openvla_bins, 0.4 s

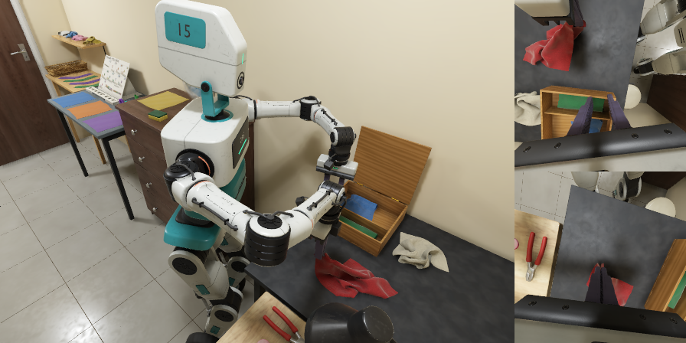R 204 271 956, -1 82 58, 57 -47 68, 2. L 272 99 1074, 0 82 58, -89 -26 37, 35. Base. Camera 883, 0 -82 -58

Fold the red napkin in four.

141 114 147 128 117 119 0 128 127 129 128 128 128 69 128 128 114
